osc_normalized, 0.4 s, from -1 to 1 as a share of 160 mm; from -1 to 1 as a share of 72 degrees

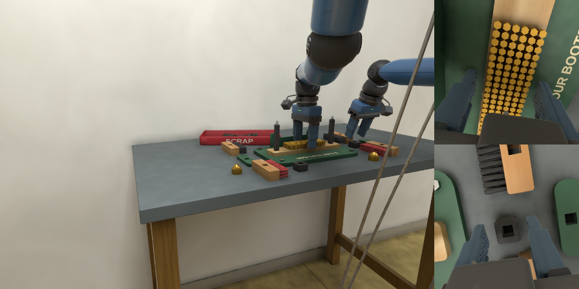R 467 -223 871, 34 -1 -94, -1 -100 0, 46. L 472 -9 862, 0 0 -100, -100 2 0, 67. Base. Camera -252 552 1083, 92 -32 -25, -34 -94 -3

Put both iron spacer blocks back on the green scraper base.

[0.000, 0.000, 0.000, 0.000, 0.000, 0.000, 0.02, -0.009, -0.003, 0.209, -0.028, -0.002, 0.100, -0.43, 0.000, 0.000, 0.000]
